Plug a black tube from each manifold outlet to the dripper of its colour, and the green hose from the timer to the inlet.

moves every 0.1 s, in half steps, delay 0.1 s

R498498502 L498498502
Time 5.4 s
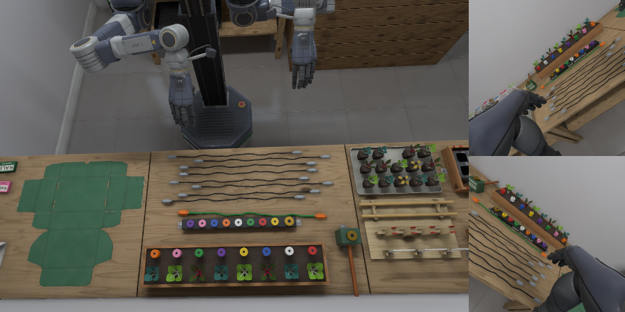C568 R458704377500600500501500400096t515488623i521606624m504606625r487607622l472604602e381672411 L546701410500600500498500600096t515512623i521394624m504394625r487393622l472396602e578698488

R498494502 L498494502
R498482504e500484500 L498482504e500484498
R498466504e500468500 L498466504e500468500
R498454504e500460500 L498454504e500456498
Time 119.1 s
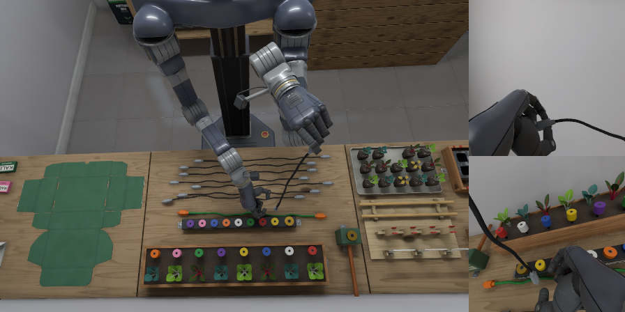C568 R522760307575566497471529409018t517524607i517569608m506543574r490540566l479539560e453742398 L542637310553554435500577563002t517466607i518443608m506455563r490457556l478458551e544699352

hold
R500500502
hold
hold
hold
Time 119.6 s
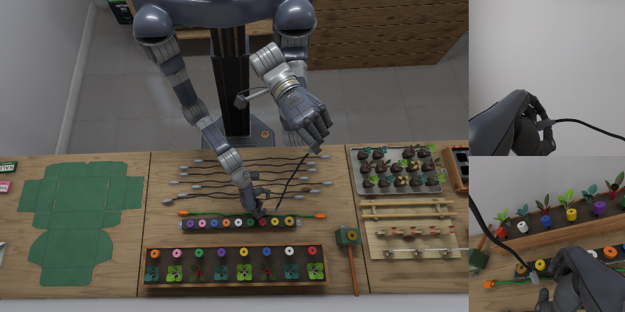C568 R522760307575566497471529409018t517524607i517569608m506543574r490540566l479539560e453742398 L542637310553554435500577563002t517466607i518443608m506455563r490457556l478458551e544699352

hold
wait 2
Lt502493497i501505498
hold
hold
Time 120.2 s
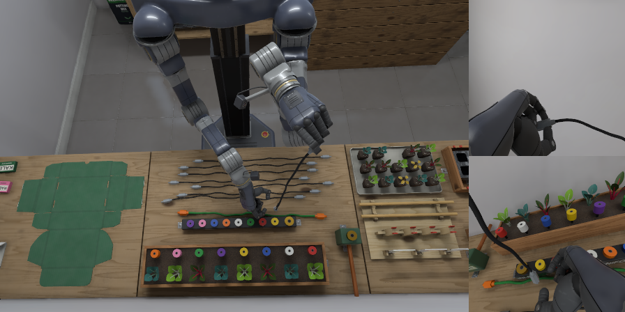C568 R522760307575566497471529409018t517524607i517569608m506543574r490540566l479539560e453742398 L542637310553554435500577563002t517466607i518442608m506455563r490457556l478458551e544699352

hold
hold
hold
Lt501495497
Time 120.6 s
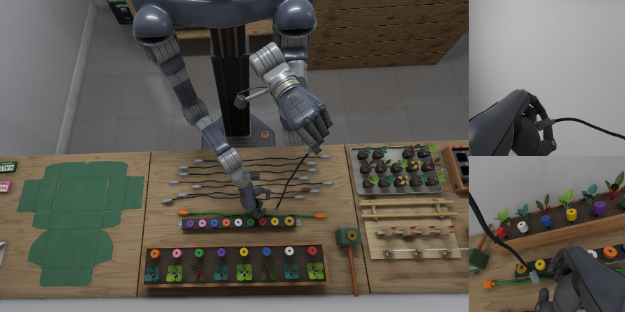C568 R522760307575566497471529409018t517524607i517569608m506543574r490540566l479539560e453742398 L542637310553554435500577563002t518466606i518442608m506455563r490457556l478458551e544699352

hold
Li501505498
Lt501495498
hold
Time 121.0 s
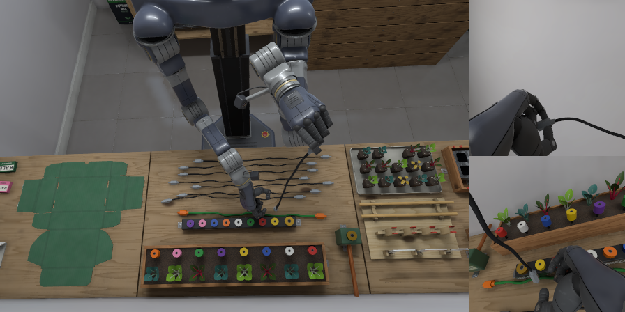C568 R522760307575566497471529409018t517524607i517569608m506543574r490540566l479539560e453742398 L542637310553554435500577563002t518466606i519442608m506455563r490457556l478458551e544699352

hold
R506506496502494498500
R514514488504490498500
R522516482504490498500 Lt500496498i500504497
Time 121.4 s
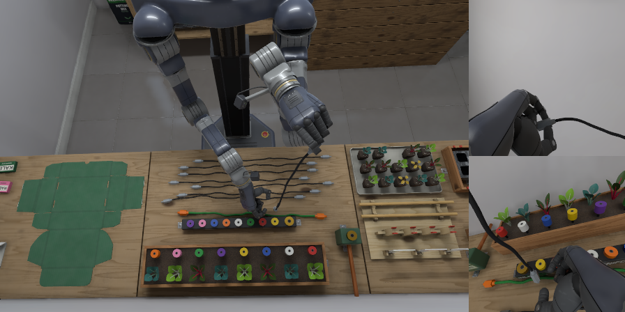C568 R523761307575566499472530409018t517524607i517569608m506543574r490540566l479539560e453742397 L542637310553554435500577563002t518466606i519442609m506455563r490457556l478458551e544699352

R528514482504490500500 Lm500500501r500500501
R530508488502494500500
R528500494 Lt501494497i501506497
R518498500 Lt501493497i501507497
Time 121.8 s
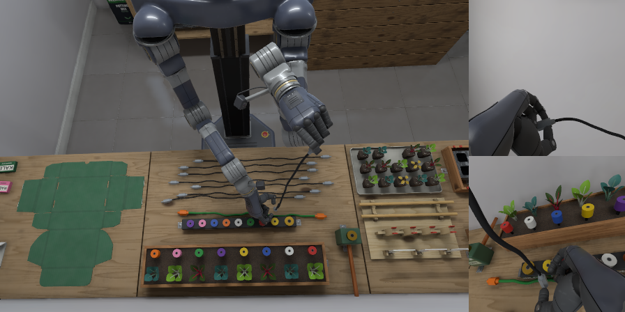C568 R529764303575566506479533408018t517524607i517569608m506543574r490540566l479539560e457739392 L542637310553554435500577563003t518466606i518442608m506455563r490457556l478458551e544699352

Lt501492496i501508496m500500499r500500499
hold
Lt501492497
Lt501493497
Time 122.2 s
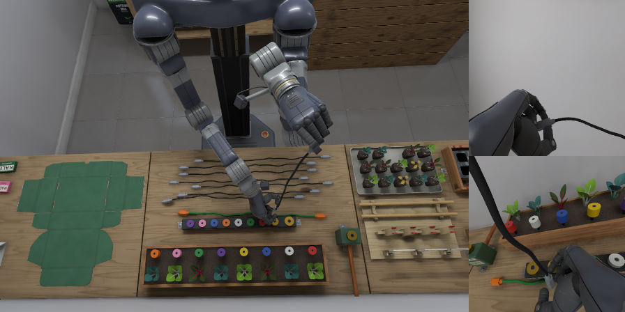C568 R531764303575566506479533408018t517524607i517569608m506543574r490540566l479539560e458738391 L542637310553554435500577563002t518466606i518442608m506455563r490457556l478458551e544699352

Li501507496
hold
Rt500508500i501491500 Lt501494498i501506497
R498496502500500502500t501512500i502488500
Rt500508500i500496500
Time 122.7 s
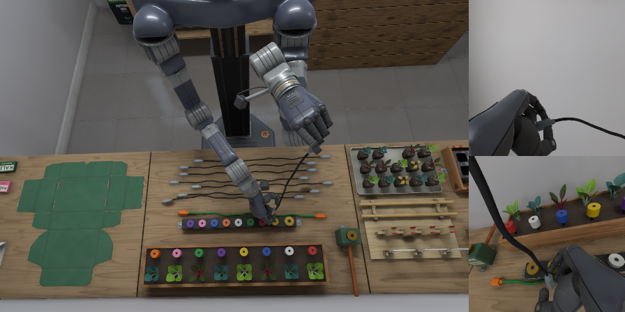C568 R531764303575566506479533408012t517527607i517565608m506543574r490540566l479539560e458738391 L542637310553554435500577563002t518466606i518442608m506455563r490457556l478458551e544699352

R498496502t501505497i501495496m500500499r500500499l500500499 Lt501494497
Rt502512493i503488492m500500497r500500497l500500497
Rt503520487i505480486l501500497
Rt503520488i504481488m500500497r500500497
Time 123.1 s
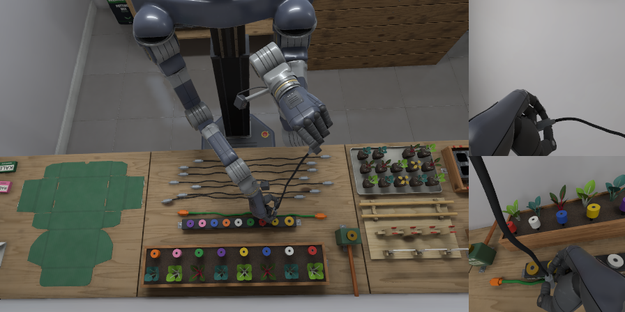C568 R531763303575566506478532408002t518535605i519559606m506543573r490540565l479539559e458738391 L542637310553554435500577563002t518466606i518442608m506455563r490457556l478458551e544699352

Rt503521488i503479487m500500497r500500497l501501497
Rt503520489m500500497
Rt502518490i504480488m500500497r500500497
Rt502516490i504481488m500500497r500500497l500500498
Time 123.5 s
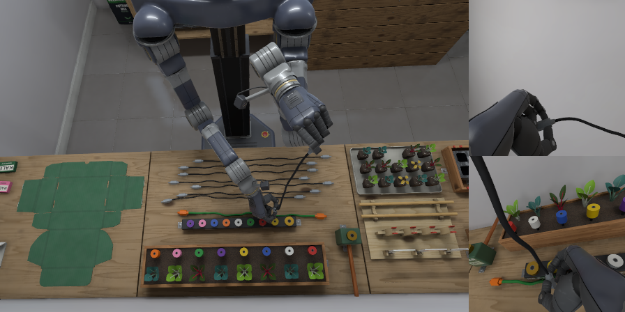C568 R531763303575566506478532408000t518537604i518559607m506543568r490540561l479540555e458738391 L542637310553554435500577563002t518466606i518442608m506455563r490457556l478458551e544699352

Rt502514491i504483489m500500497l500500498
Rt502513493i503484491m500500497r500501497l500500498
Rt502511494i503486492l500501498
Rt502510495i503487492m500501498
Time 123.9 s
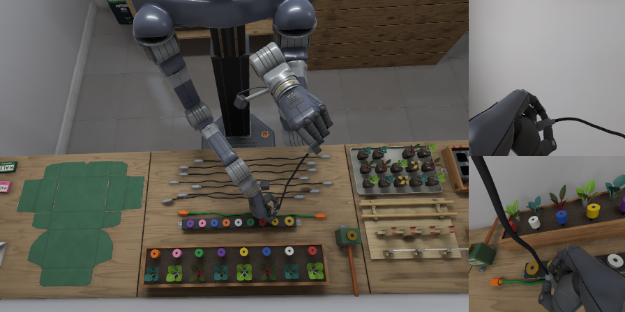C568 R531763303575566506478532408000t518537604i518559607m506544565r490540558l479540553e458738391 L542637310553554435500577563002t518466606i518442608m506455563r490457556l478458551e544699352

Ri502488493r499501499
Rt501509496m500501499l500501499
Ri502489494r500502499
hold
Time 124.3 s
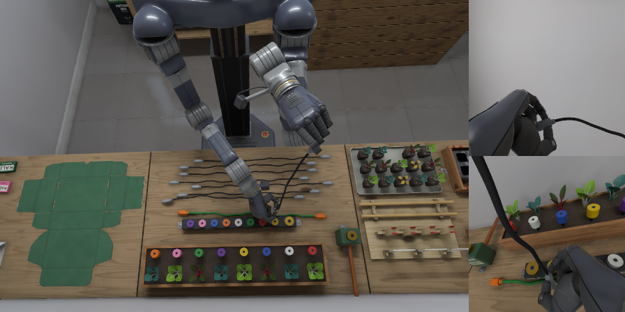C568 R531763303575566506478532408001t518536605i518559607m506545563r490542556l478541551e458738391 L542637310553554435500577563002t518466606i518442608m506455563r490457556l478458551e544699352

R486494504498500502500t501509496 L500510504500502502500
R462488505496502506500 L502530504502508506500e512528512
R438482507494504508500 L502552504504512512500
R422478507492506510500 L502568504506514518500
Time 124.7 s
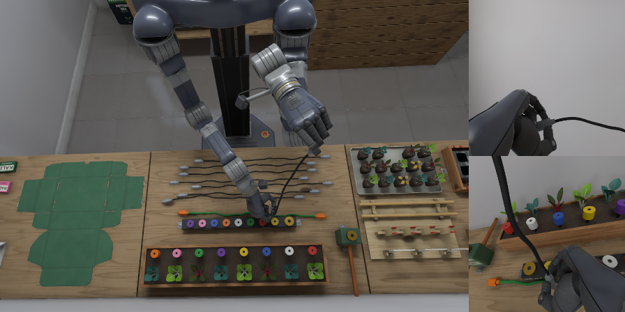C568 R527762303573568504477531408001t518536605i518559607m506545563r490543556l478542551e456739392 L542641310550555434500577564002t518466606i518442608m506455563r490457556l478458551e545702353

R412476509490506512500 L502578504508516522500
R410474509490508512500 L500584504508514524500
R412474507490508510500 L498588504508512526500
R416476507490508508500 L496590504510512528500
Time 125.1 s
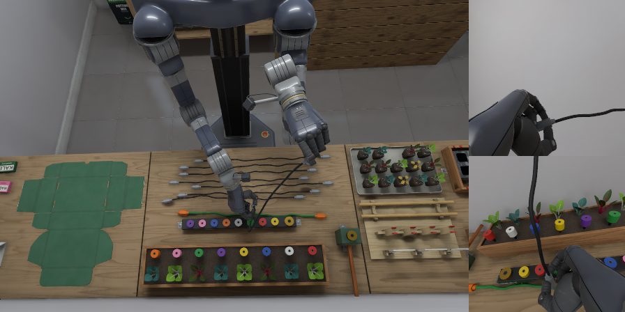C568 R506757304567574494469521407001t518536605i518559607m506545563r490543556l478542551e448744400 L542660310531566432494573568002t518466606i518442608m506455563r490457556l478458551e546721364

R422478505490510506500 L496588504510510530500
R430480503490512506500 L494584504512508530500
R438482503490512504500 L490582504512504530500
R444484503492510502500 L488578504512502530500
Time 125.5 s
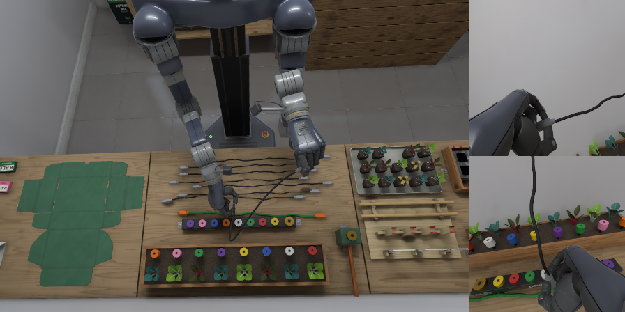C568 R490752304562576483461512409001t518536605i518559607m506545563r490543556l478542551e444746405 L540680310510576436484565575002t518466606i518442608m506455563r490457556l478458551e544734379

R452486501492510502500 L488574504512500530500
R458488499492512500500 L488572504514498530500
R464488498492512498500 L486570506514496530500
R468490498494510498500t501508497 L484566506512496528500
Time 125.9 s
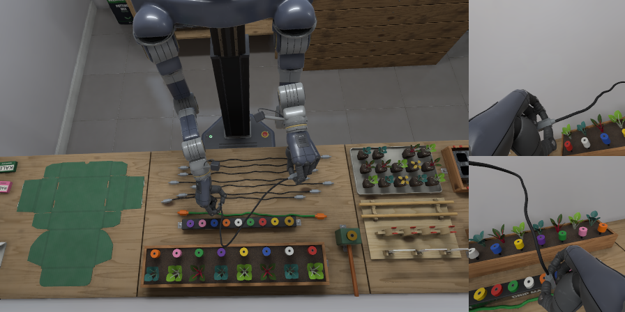C568 R480750304560576475454507411001t518536605i518559607m506545563r490543556l478542551e442747408 L537695311493582443472554579002t518466606i518442608m506455563r490457556l478458551e543740388

R470488496494512498500 L482566504512496528500
R470488492492512498500 L482568500512494530500
R470488488492512498500 L480570498512492530500t500494497i502507496
R470486482492514496500 L476570496510490528500
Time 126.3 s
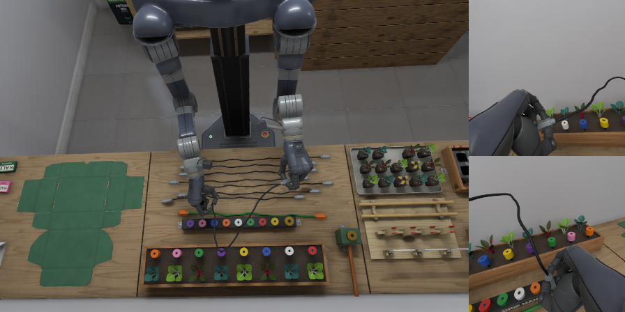C568 R473748302559573466447503415001t518536605i518559607m506545563r490543556l478542551e441747411 L533710311476583450458538582002t518466606i518442608m506455563r490457556l478458551e541744400

R472484476492514496500 L472568494508488528500
R474484470492514496500 L470568490508486528500
R477484462492514498500 L466568486506482526500t500493497
R479482452492516498500 L462566480502478524500i500508496
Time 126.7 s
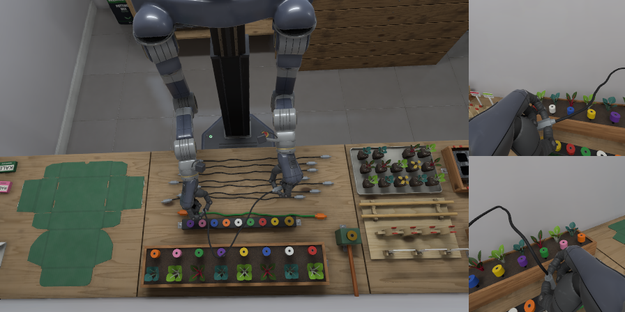C568 R466744295556569454437500422001t518535605i518559607m506545563r490543556l478542551e442746407 L526727308461579452443520579002t518466606i520443608m506455563r490457556l478458551e541747412

R481480442492516496500 L458560473500476522500
R485480434492516496500 L454556469498474520500
R487484428494516496500 L452556465496474518500
R491490426494514496500 L452562463494472516500
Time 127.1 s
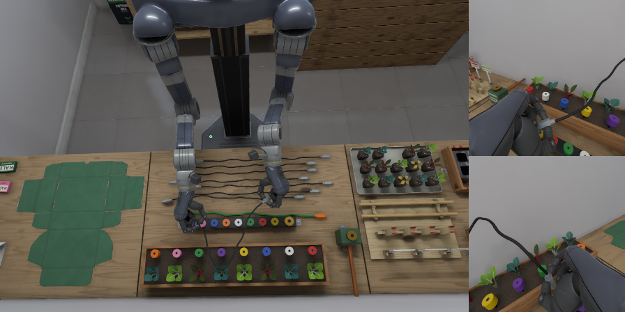C568 R463740283553565445430498429001t518535605i518559607m506545563r490543556l478542551e445744400 L517739303458573446429510569002t517466606i518443608m506455563r490457556l478458551e540747413

R493504432494512498500 L454566463496474514500
R499520440494512498500 L460566465496480512500t500494498i501507497
R503530454496508498500 L470560472498486508500
R506532472 L482550480
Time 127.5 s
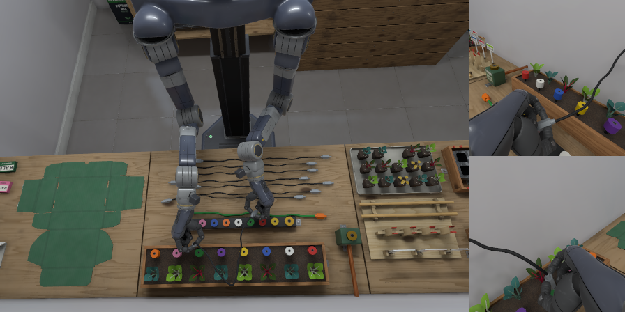C568 R461741267549562438423497436001t518535606i518559607m506545563r490543556l478542551e449740389 L507754293461567437417504555002t517466606i518443608m506455563r490457556l478458551e538747409

R504526488498502500500 L492532490500498502500t501495497
L498512498t501495498i501506497
Li501505497
Lt500496498
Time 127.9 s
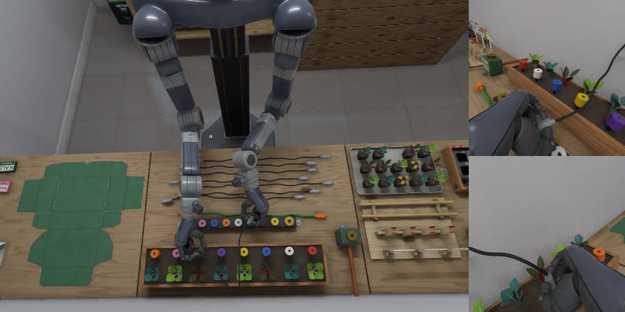C568 R462747262548561436422496438001t518535606i518559607m506545563r490543556l478542551e450739387 L505762290461566435415502553002t518467607i518443608m506455563r490457556l478458551e536746406

hold
hold
hold
L502498502t500494498i501506497
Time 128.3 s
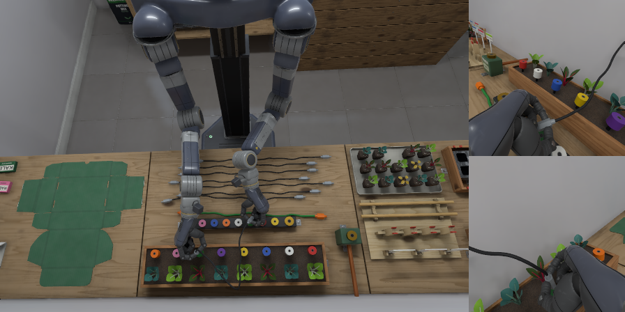C568 R462747262548561436422496438001t518535606i518559607m506545563r490543556l478542551e450739388 L505761290461566436415502553003t518467607i518443608m506455563r490457556l478458551e536746406

hold
L502498502
hold
hold
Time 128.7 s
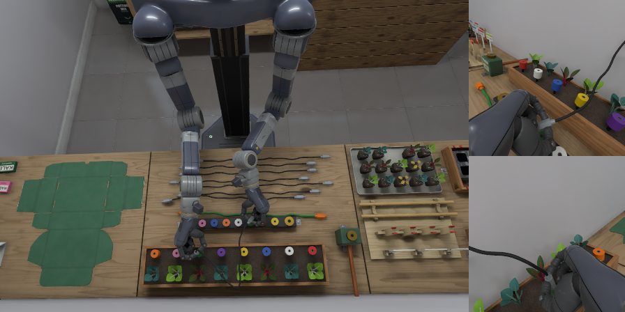C568 R462747262548561436422496438001t518535606i518559607m506545563r490543556l478542551e450739387 L505761290461566436415502553003t517467607i518443608m506455563r490457556l478458551e537746406

hold
R500504502498500496500
R500508502494500492500
R500510502
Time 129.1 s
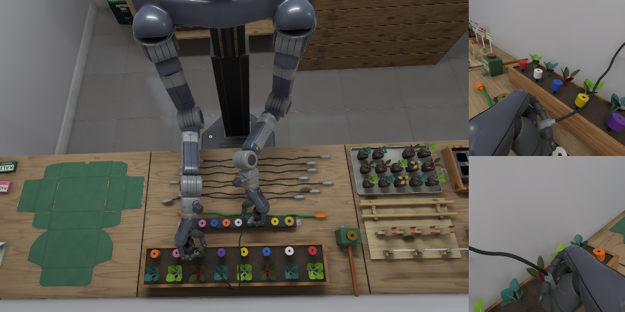C568 R462747262549559436422497438001t518535606i518559607m506545563r490543556l478542551e450739388 L505761290461566436415502553003t517467607i518443608m506455563r490457556l478458551e537746406

R500510502498500496500
R500510502
R500510502500500500500
R500508502
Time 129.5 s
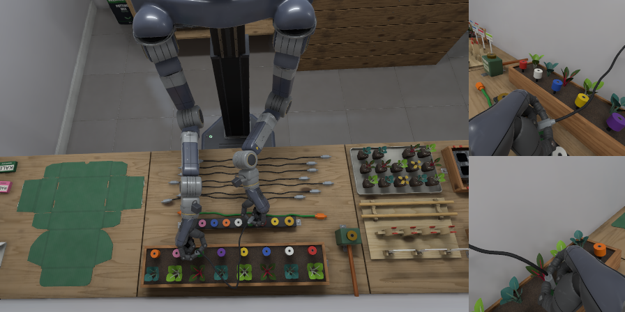C568 R462750262551557435422499438001t518535606i518559607m506545563r490543556l478542551e449740389 L505761290461566436415502553003t517467607i518443608m506455563r490457556l478458551e537746406

R500506504
hold
R500504502
hold
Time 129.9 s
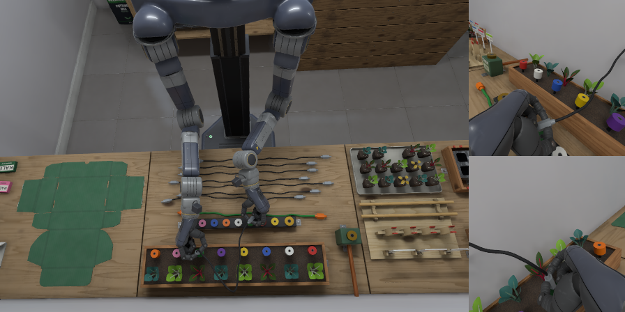C568 R462750262550557435422498438001t518535606i518558607m506545563r490543556l478542551e449740389 L505761290461566436415502553003t517467607i518443608m506455563r490457556l478458551e537746406

L500498500
hold
hold
R500504504t501511494i503488492l500500501
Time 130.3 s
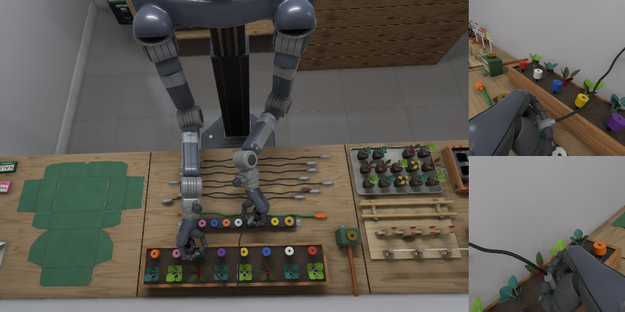C568 R462751262550557435422498438001t518535606i518558607m506545563r490543556l478542551e449740389 L505761290461566436415502553003t517467607i518443608m506455563r490457556l478458551e536746406

R500504504500500500500t502519489i504482487r499500501
R500504504498500498500t503522486i505480484r499500500
R500504504t503523486i505478484
hold
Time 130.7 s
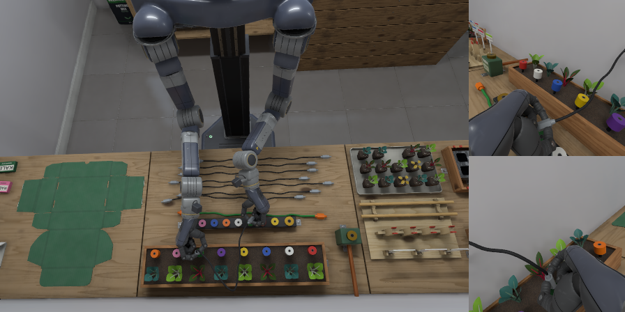C568 R462751262551555434422498438000t518536605i519558606m506545563r490543556l478542551e449740390 L505761290461566436415502553003t517467607i518443608m506455563r490457556l478458551e536746406

R500504504500500500500
R500508504l501500499
R500514506
R500518506
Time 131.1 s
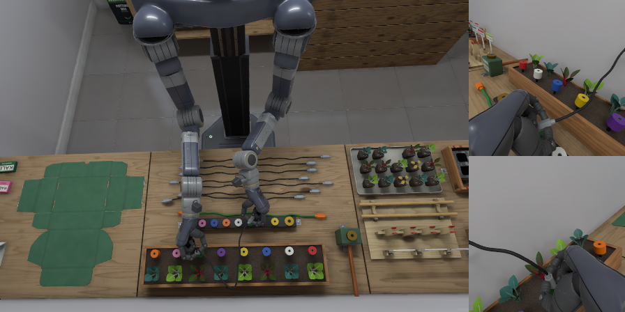C568 R462751263551555434422497438000t518536605i519558606m506545563r490543556l478542551e449740390 L505761290461566436415502553003t517467607i518443608m506455563r490457556l478458551e536746406

R498520504
R498520504
hold
hold
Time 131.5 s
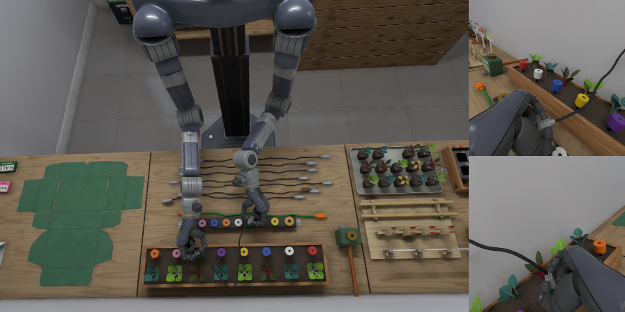C568 R462752263551555433422497438000t519536605i519558606m506545563r490543556l478542551e449740390 L505761290461566435415502553003t517467607i518443608m506455563r490457556l478458551e536746406

R500510504t501512494i502488493
R500504504t499500500i500499500
R500500502t500499500i500501500
R500498502t500497501i499502500
Lt501495497i501505497
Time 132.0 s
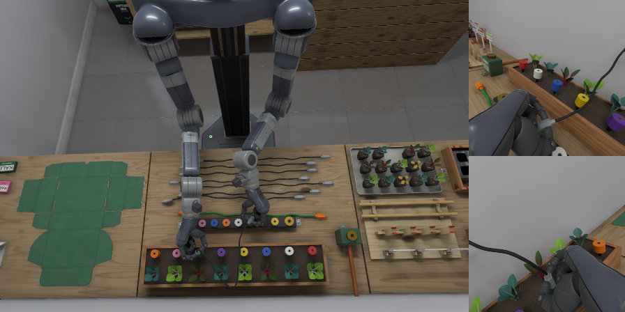C568 R462752263551555434422498438003t519534606i519560607m506545563r490543556l478542551e449740390 L505761290461566436415502553003t517467607i518443608m506455563r490457556l478458551e536746406

R500498502i500501500
R500492502504500504500t500499499
R500486502510500508500t500500499 Lt500494497
R498480502516500510500 Lt500493497i501506497
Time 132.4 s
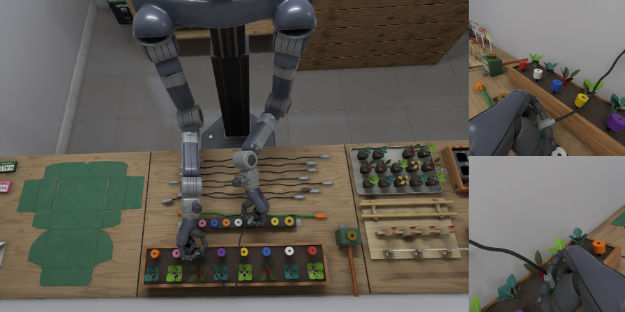C568 R462752263550557435422498438006t519532606i519561607m506545563r490543556l478542551e449740390 L505761290461566436415502553002t518467606i518443608m506455563r490457556l478458551e536746406

R498480504520500510500 Li501507497
R500482502516500510500t499500500i499501500m500499504r500498502l500499501
R500488502512500508500t499499501m500500506r500498506l501498505
Ri499502501m500500506r500500505l500498504 Lt501493497
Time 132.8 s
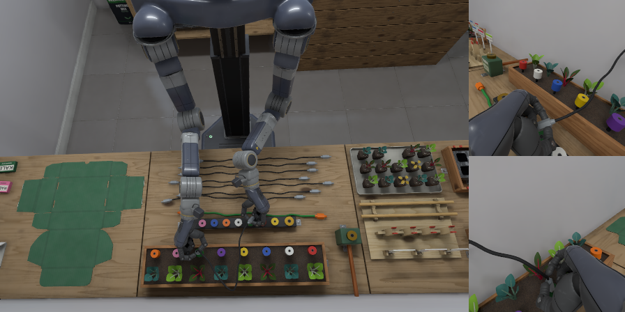C568 R461748263545569443422500438006t519532605i519562607m506544565r490541557l478541551e451737384 L505761290461566436415502553002t517466606i518443608m506455563r490457556l478458551e536746406

R500496502502500502500t499499501m500500506r500500503l500500504
Rm500499505r500500502l500499504 Lt501494497i501506497
Rt500499500m500499504r500500502l501499504
Rm500500502r500500502 Li501505497
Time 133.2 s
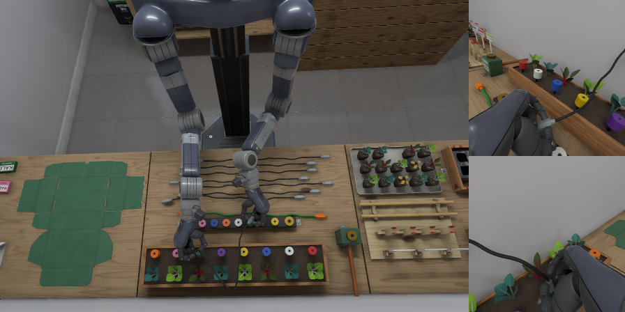C568 R461748263544571445422500438007t518531606i518563608m506543572r490541562l478539557e451736383 L505761290461566436415502553002t518466607i518443608m506455563r490457556l478458551e537746406

Rr500500502
Rm500500501r500500502l500500501
Li501506497
Rr500500501 Lt500493497
Rr500499501 Li501507497
hold
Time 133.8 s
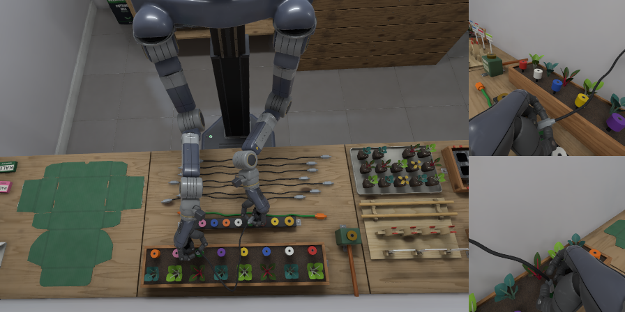C568 R461748263544571445422500438008t518530606i518563608m506543574r490541565l478539560e451736383 L505761290461566436415502553002t518466606i518442608m506455563r490457556l478458551e537746406

hold
Rt500505500i501495500
hold
Ri500495500 Lt501494498i501506497
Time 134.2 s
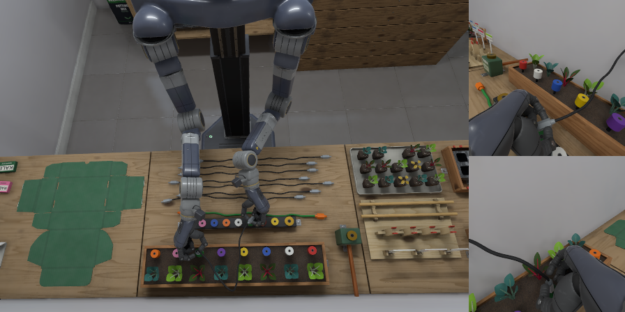C568 R461748263544571445422500438005t518533606i518561608m506543574r490540566l478539560e451736383 L505761290461566436415502553002t517466606i518443608m506455563r490457556l478458551e537746406

hold
Rt500501500 Lt501495497
Rt500499500 Lt500495497i501505497
Rt500501498i501495498m500500499r500500499l501500499
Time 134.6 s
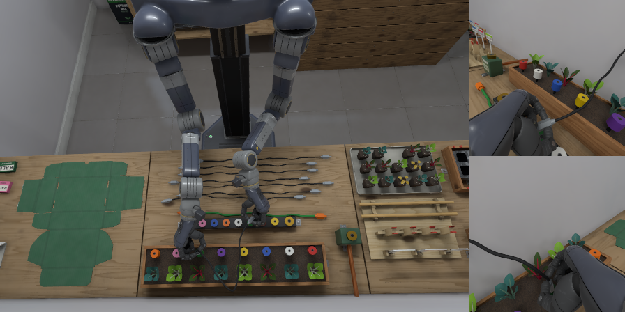C568 R461748263544571445422500438000t518536606i518558608m507543574r490540566l478539560e451736383 L505761290461566436415502553002t518467607i518443608m506455563r490457556l478458551e537746406

Rt500501500i500499500m500501500r500500501l501500500
Rt500503499i501497499m500500499r500500499l500500499 Lt500494497i501506497
Rt500501501i500502501m500500501r500500501l500500501 Lt500493497i501507497
R500502502 Lt501493497
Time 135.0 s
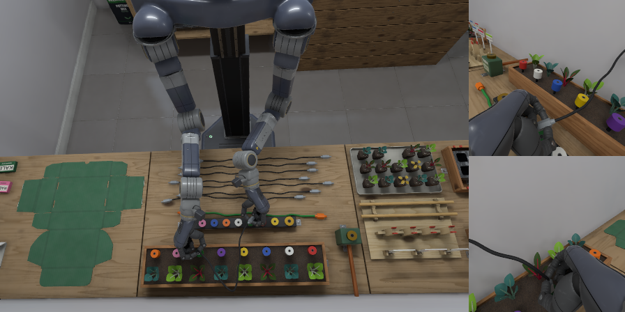C568 R461748263544571445422500438000t518537606i519556607m507544574r490540566l479539559e451736383 L505761290461566436415502553002t517466606i518442608m506455563r490457556l478458551e537746406

R500504502i499502501
R500508502i499501500
R500510502
R498512504
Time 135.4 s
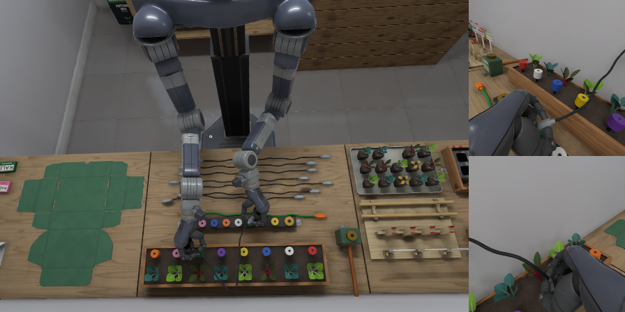C568 R462748263544571444422500438000t518537606i518558608m507543575r490540566l479539560e451736383 L505761290461566436415502553002t518466606i518443608m506455563r490457556l478458551e537746406

Rt499499501 Lt500494498i501506497
Rt498499501
Ri500500501
Rt497499501 Lt500495497i501505497
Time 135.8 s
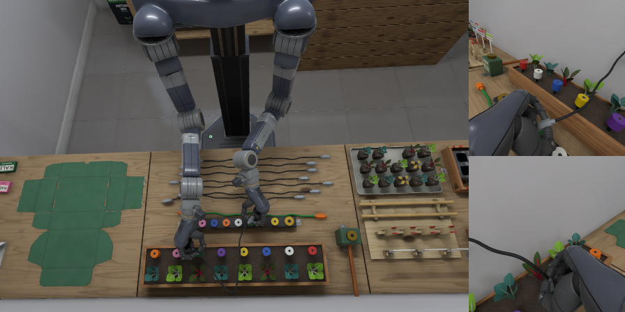C568 R461748263544570444422499438000t519537606i518557607m507543575r490540566l479539560e451736384 L505761290461566435415502553002t517467607i518443608m506455563r490457556l478458551e536746406

Lt501495497
hold
Rt497498502 Lt501494497
R500514504t496498502 Lt500493497i501507497
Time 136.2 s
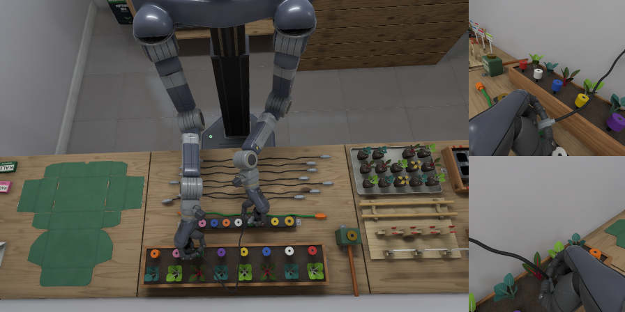C568 R461748263544570444422499438000t519537606i519557608m507543575r490540566l479539560e451736384 L505761290461566436415502553002t518466606i518442608m506455563r490457556l478458551e536746406

R500520504
R500526504
R498532506
R496536508t495498501
